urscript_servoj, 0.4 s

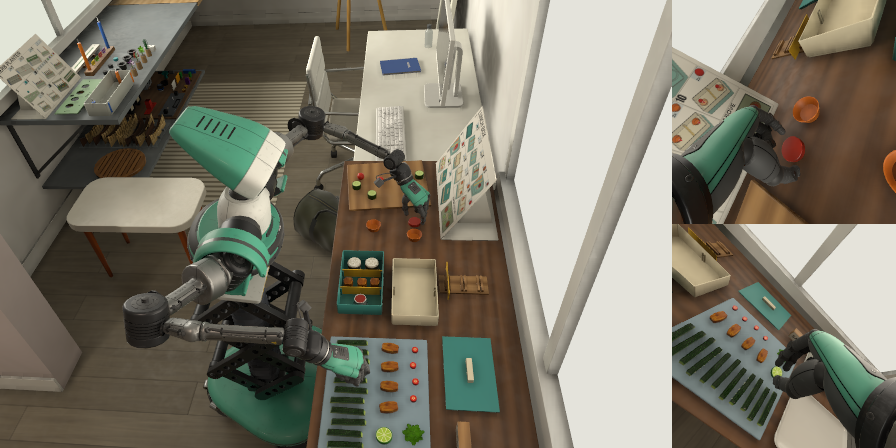R joints 57 125 -49 120 118 -48 -11, 371 -457 1056, 0 0 -100, 98 17 0, 13, tips 15 33 125, 24 61 125, 6 61 125, -10 40 66, -21 39 59. L joints 89 71 -93 100 93 -44 -14, 538 277 888, 1 1 -100, -77 64 0, 37, tips 15 -11 124, 15 -82 126, 6 -44 74, -10 -40 66, -21 -39 60. Torso joints 244. Base. Camera 486 -1142 2214, -12 72 -69, 99 9 -7
servoj([1.0033, 2.1816, -0.8610, 2.0982, 2.0586, -0.8431, -0.1856]) # right
rq_move(221) # right
set_thumb([0.015, 0.033, 0.125]) # right
set_index([0.024, 0.061, 0.125]) # right
set_middle([0.006, 0.061, 0.125]) # right
set_ring([-0.010, 0.040, 0.066]) # right
set_little([-0.021, 0.039, 0.059]) # right
servoj([1.5478, 1.2325, -1.6152, 1.7419, 1.6191, -0.7609, -0.2438]) # left
rq_move(156) # left
set_thumb([0.015, -0.011, 0.124]) # left
set_index([0.015, -0.082, 0.126]) # left
set_middle([0.006, -0.044, 0.074]) # left
set_ring([-0.010, -0.040, 0.066]) # left
set_little([-0.021, -0.039, 0.060]) # left
set_torso([0.244])
set_base([0.000, 0.000, 0.0000])

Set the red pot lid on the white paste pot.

rq_move(220) # right
set_ring([-0.010, 0.040, 0.065]) # right
servoj([1.5236, 1.2218, -1.6199, 1.7291, 1.6179, -0.7356, -0.2609]) # left
rq_move(160) # left
set_thumb([0.015, -0.013, 0.124]) # left
set_index([0.015, -0.080, 0.126]) # left
set_middle([0.006, -0.044, 0.073]) # left
set_base([0.000, 0.000, -0.0001])
